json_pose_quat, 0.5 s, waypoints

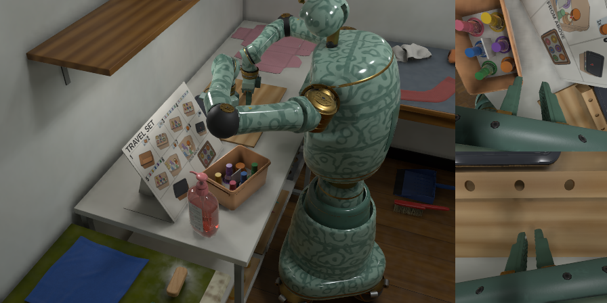R 428 -120 861, 2 0 -100, 21 -98 0, 13. L 402 211 978, 1 6 -100, 73 -69 -3, 28. Base. Camera -84 1401 1898, 29 -72 -63, -93 -36 -2
{"right": {"position": [0.428, -0.120, 0.861], "rotation": [0.001, -0.994, -0.106, -0.009], "gripper": 0.013}, "left": {"position": [0.402, 0.211, 0.978], "rotation": [0.025, -0.918, -0.396, -0.019], "gripper": 0.028}, "base": [0.000, 0.000, 0.000]}

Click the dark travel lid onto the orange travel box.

{"right": {"position": [0.511, -0.151, 0.867], "rotation": [0.016, -0.945, 0.324, -0.030], "gripper": 0.009}, "left": {"position": [0.378, 0.114, 0.962], "rotation": [0.048, -0.863, -0.500, -0.055], "gripper": 0.019}, "base": [0.000, 0.000, -0.001]}
